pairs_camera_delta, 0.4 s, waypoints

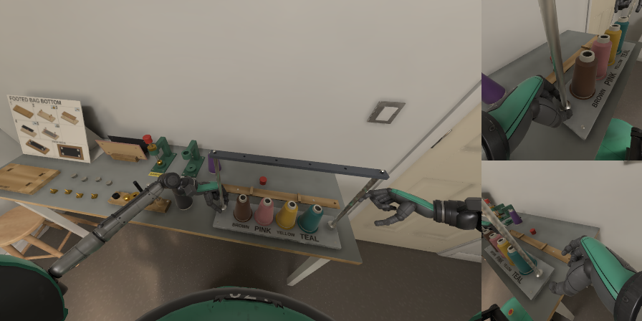R 414 159 514, -73 54 42, -13 -71 69, 43, tips 15 7 124, 15 87 125, 6 43 74, -10 40 66, -21 39 60. L -71 174 613, 37 85 38, -68 52 -51, 9, tips 20 -30 124, 15 -63 124, 7 -45 63, -10 -42 56, -22 -42 51. Base. Head 4 44. Camera 595, 0 -71 -71

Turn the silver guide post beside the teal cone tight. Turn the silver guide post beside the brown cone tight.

R: position x=+0 y=+0 z=+0 grip=-1 thumb thumb_x=+0 thumb_y=+1 thumb_z=+0 index index_x=+0 index_y=+0 index_z=+0 middle middle_x=+0 middle_y=+0 middle_z=+0 ring ring_x=+0 ring_y=-1 ring_z=-1 little little_x=+0 little_y=+0 little_z=+0 | L: position x=+0 y=+0 z=+0 rotation rx=-0.3 ry=+1.5 rz=+1.5 grip=-9 thumb thumb_x=-3 thumb_y=-35 thumb_z=-16 index index_x=+6 index_y=+30 index_z=-14 middle middle_x=+0 middle_y=+0 middle_z=+0 ring ring_x=+0 ring_y=-1 ring_z=-1 little little_x=+0 little_y=+0 little_z=+0 | base forward=+0 left=+0 turn_left=+0.0
